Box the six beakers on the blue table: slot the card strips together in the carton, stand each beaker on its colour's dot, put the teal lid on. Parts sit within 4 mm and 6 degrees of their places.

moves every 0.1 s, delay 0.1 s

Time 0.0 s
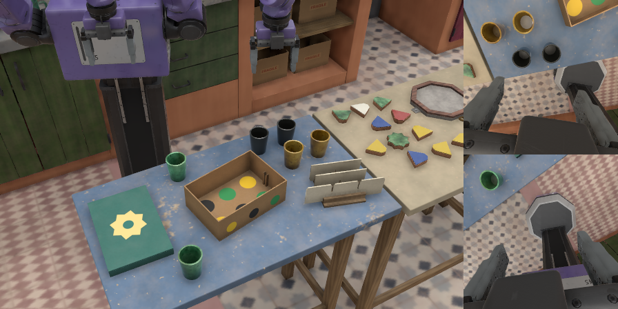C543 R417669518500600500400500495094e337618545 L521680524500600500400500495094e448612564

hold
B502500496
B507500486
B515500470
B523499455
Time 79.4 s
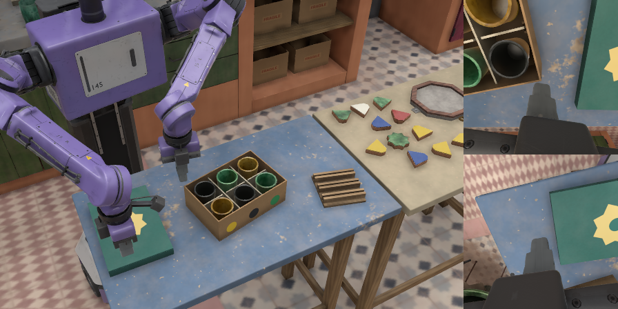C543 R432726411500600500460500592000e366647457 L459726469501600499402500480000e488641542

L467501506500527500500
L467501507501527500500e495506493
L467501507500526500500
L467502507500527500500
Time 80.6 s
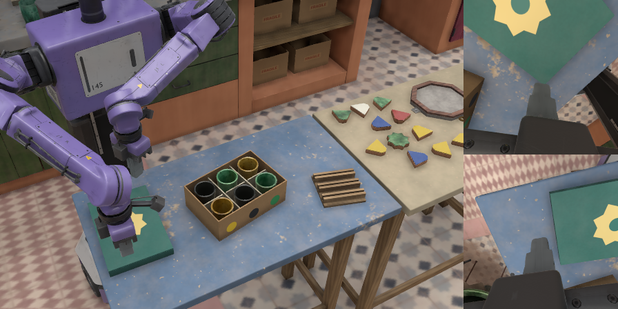C543 R432726411501600500460500592000e366647457 L428728475501600499422501562000e481646534

L469511507501526500500e489515487
L470513506500526500500
L472517505500524501500
L476520505500520501500
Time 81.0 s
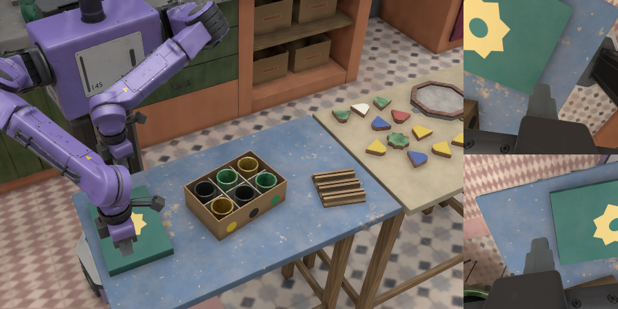C543 R432726411501600500460500592000e366647457 L418731477501600500442501582000e477650530

L481523504500515501500
L487522503500509500500
L493517501
L497510501
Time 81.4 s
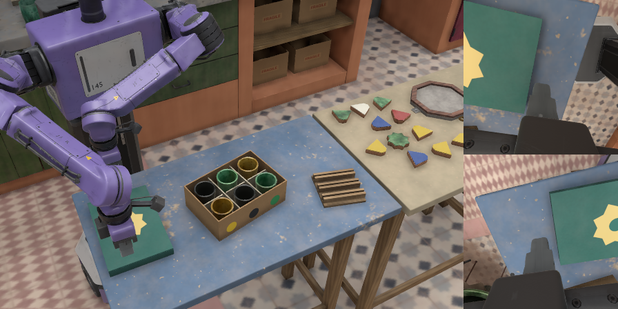C543 R432726411501600500460500592000e366647457 L412738478500600500459500591000e474655527

hold
hold
hold
hold
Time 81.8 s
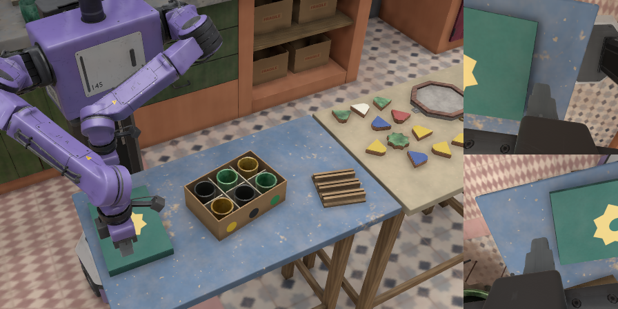C543 R432726411501600500460500592000e366647457 L411740478500600500460500592000e473656526

R507509506
R514520512 L500501500
R518533516 L500504500
R517541514 L500508499
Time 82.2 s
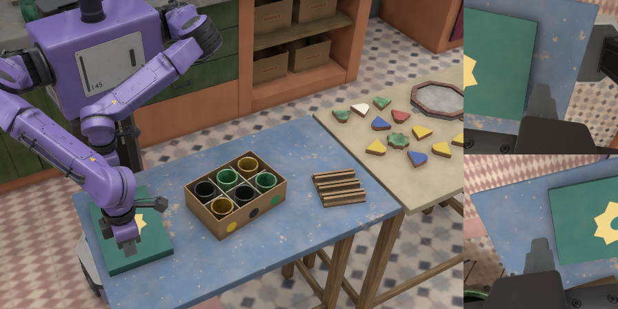C543 R435729413501600500460500592000e367648457 L411740478500600500460500592000e473656526

R512547509 L500516499e499512496
R506548505 L500523500
R502543502500500500500 L499526500
R500535501 L500524500
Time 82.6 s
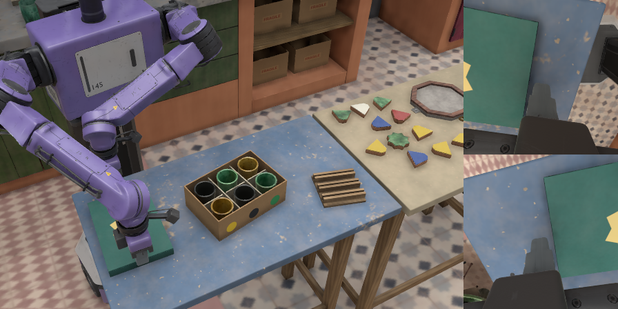C543 R438744416500600500460500592000e372654455 L411745478500600500460500592000e473659525

R499523503 L501518498
R498514505 L502511496
R497506507 L503506494
R496503507 L503502493
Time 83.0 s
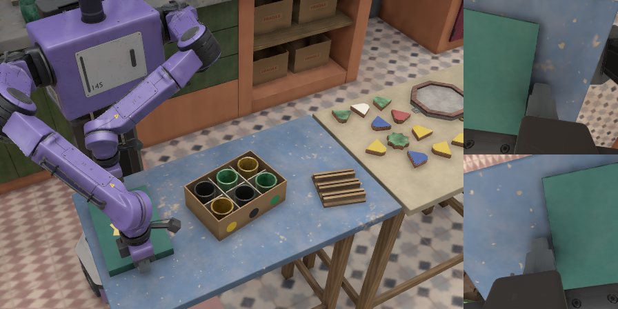C543 R438751417500600500460500592000e373659454 L411751477500600500460500592000e472662524

R497500506 L503501494
R498500505 L503500495
R499500504
R499499504 L502498497
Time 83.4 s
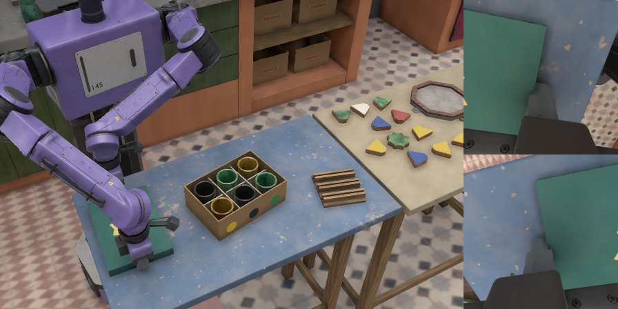C543 R437751418500600500460501591000e372658454 L412751476500600500460500592000e472663524

R498491503501501501500 L503490498499501500500
R497480503501503501500 L506480499499503500500e507492504
R493469501500508500500 L513468501499508500500e516486509
R490461500500514500500 L522461504499514499500e525484514
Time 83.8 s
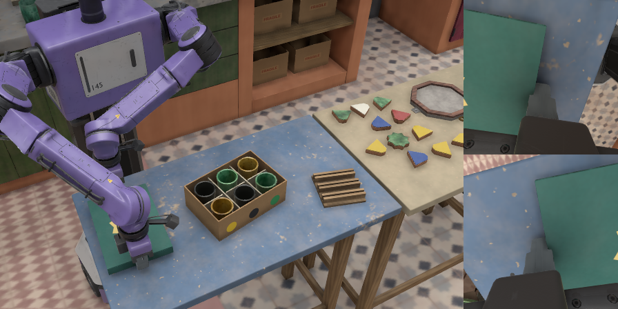C543 R437748418500600499461501592000e371656454 L412749476500600500462500592000e473662524

R490458501500519500500 L532458507498519499500
R493458504500521500500 L540459509498521500500
R500462507500522500500 L549464510498522500500
R506467511500522500500e501479511 L555469510498522500500e547492533
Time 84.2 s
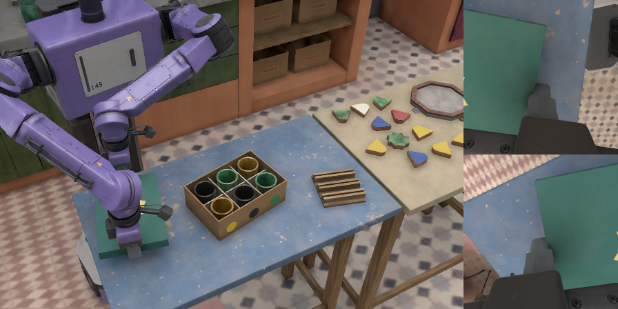C543 R434736417500600498479502598000e367649456 L421736479500600499480501598000e481657529

R511475514501523500500e507483511 L560476511498522499500e548499536
R515482517501523500500 L564482511498522499500e547504538
R518488519501522499500 L566489510498522499500e546509540
R519493521500522499500 L567494509498522499500e542512541
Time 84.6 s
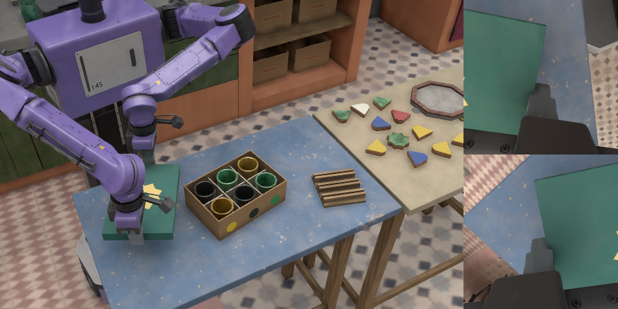C543 R437728420500600497504503600000e368643459 L439729483500600498504502600000e496655540

R520496523500522499500 L567497509499522499500e539516541
R521498525500522499500 L567499508499522499500
R522498526500522499500 L567499506498522499500
R523499527500522498500 L567500505498522499500
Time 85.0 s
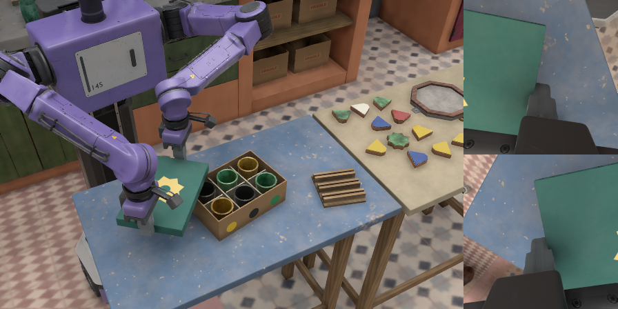C543 R443726425500600495527505596000e372641462 L460729486501600497527503596000e509659552

R523499529500522498500 L566499504498522499500
R524499530500522498500 L564499503498522499500e518519532
R524499531500522498500 L563499501498522499500
R525499532500521498500 L562499500499522499500
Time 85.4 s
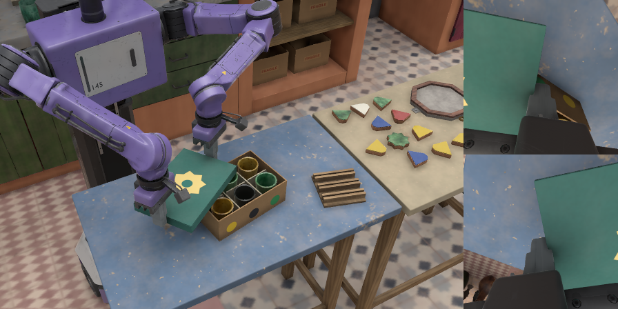C543 R450726433500600494549505587000e377640465 L481729488501600495549504587000e517664564

R527500533500521498500 L562499499499522499500
R528500534500521498500 L561499499499521499500
R529500534500521498500 L558499499498521499500
R531500534500519498500 L556499499498519499500e505513514
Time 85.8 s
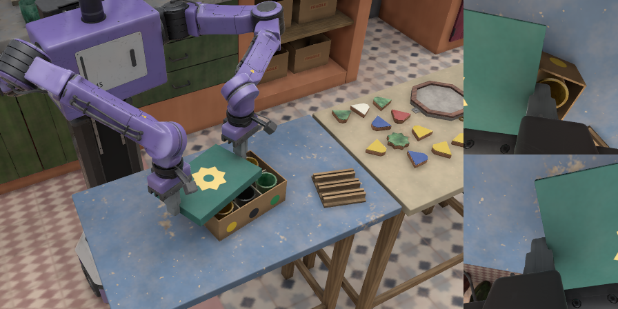C543 R457726441500600493568505573000e383639469 L500729488501600495568503573000e520669572

R532499530500515498500 L550498501498515500500
R532499525 L542499503499510500500
R526499517500505499500 L529499504
R518500511 L517499503
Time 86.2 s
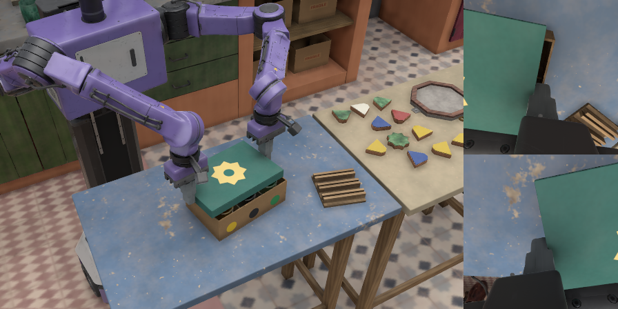C543 R467726450500600492579505561000e390640473 L516729488500600493579504561000e521672576

R510500506
hold
hold
hold
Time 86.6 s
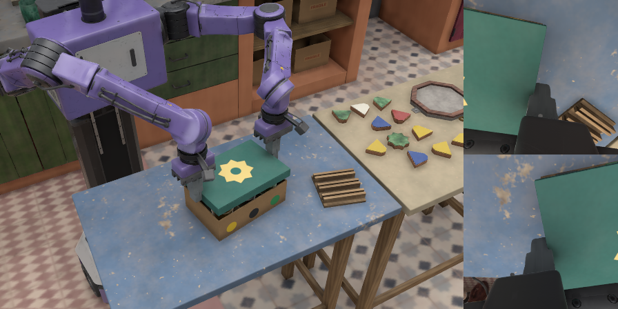C543 R469726451500600492580505560000e393642475 L520729489501600493579504561000e522673577

R502501502 L497501498
R502504502501500500500 L497503497
R501507502 L496506497500501501500
R501508502 L496508497
R501507500 L496507496
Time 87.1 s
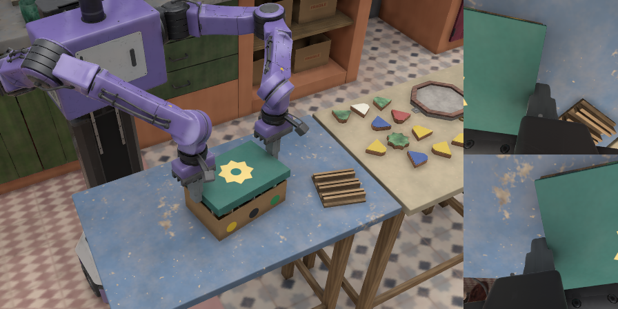C543 R470727451500600493580505560000e394642474 L520730489501600493579504561000e522673577

R501505499 L496504495
R502505499502500499500 L497503495501500501500
R502507500504500499500 L497502496503500501500
R502510501506500500500 L497503497505500501500
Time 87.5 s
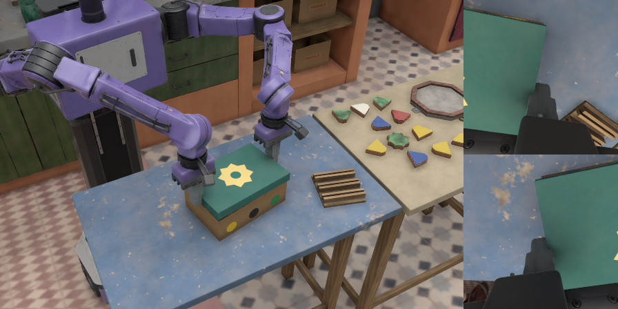C543 R469729450499600493580505560000e394643474 L520732488500600494580503560000e522673576

R502512501507500500500 L497504497505500500500
R502514502e504511497 L497508498504500501500
R502514503e504508499 L497511499
R502513503 L497512499
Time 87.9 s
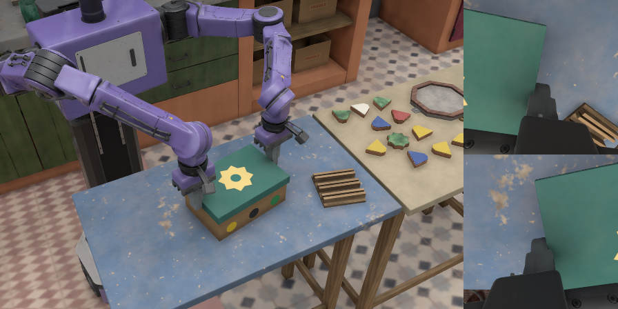C543 R469733450499600499580501560000e395647472 L520733488500600500580500560000e521673572

R502511503 L497511499
R502508503 L497508499
R502506503 L497505499
hold
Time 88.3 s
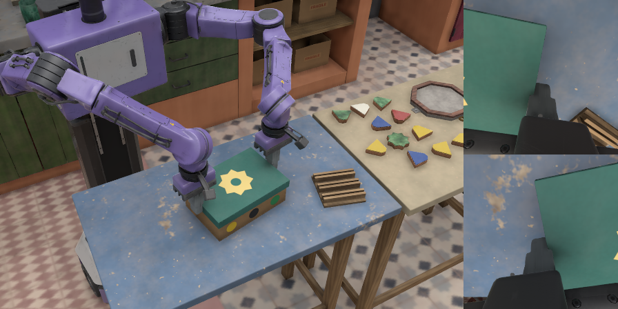C543 R469737450499600500580501560000e396649472 L520737488500600500580500560000e521675572

hold
hold
R497500498 L502500502
R492497495 L506497506
R491485494 L508485507
